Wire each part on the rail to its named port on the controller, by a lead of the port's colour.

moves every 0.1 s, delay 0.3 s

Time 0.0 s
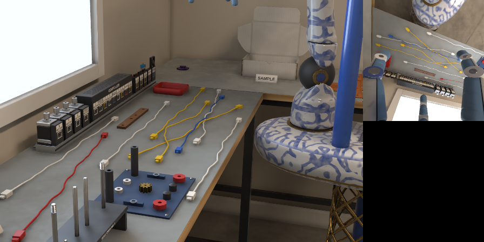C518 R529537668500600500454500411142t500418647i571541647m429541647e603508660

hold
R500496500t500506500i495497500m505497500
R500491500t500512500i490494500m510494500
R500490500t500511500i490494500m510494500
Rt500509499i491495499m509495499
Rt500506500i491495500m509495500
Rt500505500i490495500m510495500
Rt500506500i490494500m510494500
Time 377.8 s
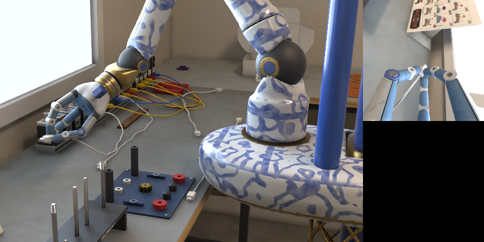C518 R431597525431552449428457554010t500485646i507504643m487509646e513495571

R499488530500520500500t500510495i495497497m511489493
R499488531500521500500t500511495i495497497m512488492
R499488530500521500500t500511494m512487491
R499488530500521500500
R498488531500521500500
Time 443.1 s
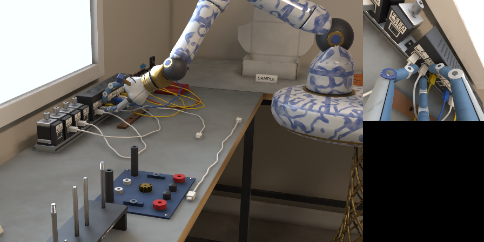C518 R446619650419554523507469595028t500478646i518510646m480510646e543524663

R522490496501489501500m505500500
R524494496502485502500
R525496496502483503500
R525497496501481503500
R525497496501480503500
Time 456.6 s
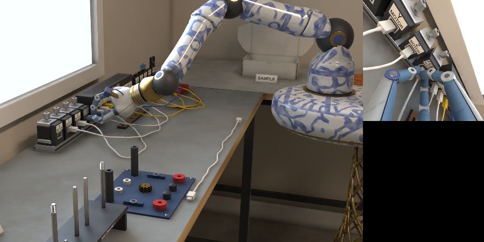C518 R437619626413543526506458591004t500486645i500500638m488509645e536538652

R498500502495500503500
R497496501502500500500
R496499499510500498500
R495503499514500496500
R496501500t501513493m511484491
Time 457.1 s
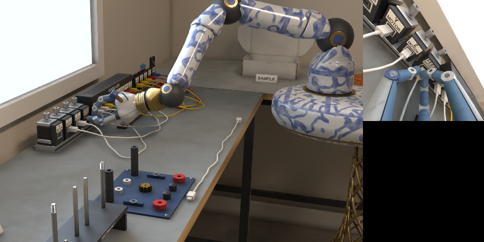C518 R437620626408532524512465593004t500485645i500500638m489509645e535543653

R496496501501500500500
R496499502494500502500
R497504503490500503500
R497502502495500502500
R497498501501500500500
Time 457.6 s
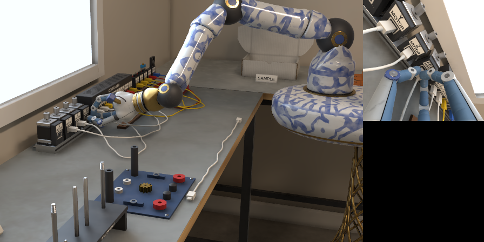C518 R436619625409533527510454588004t500486645i500500637m488509645e535542649

hold
hold
hold
R496502502m511484492
R494503502
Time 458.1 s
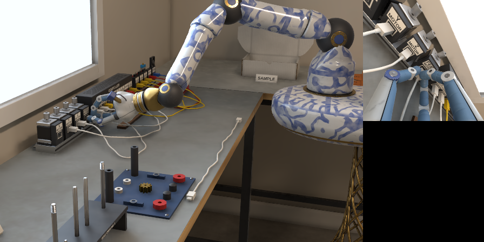C518 R436619626409533526511458590004t500486645i500500637m488509645e535542651

R494500502
R493497503
R493500503
R495503502i499499500m511483492
R496501501
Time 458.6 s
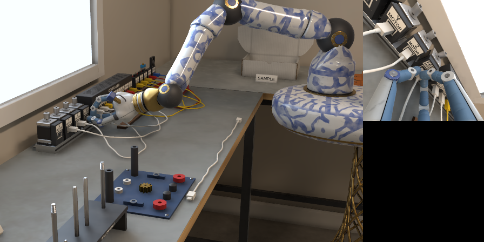C518 R436619626409533526511458590004t500486645i500500637m488509645e535543650

R495499502
hold
R496500502500500499500
R497500501499500494500
R499499501497500489500
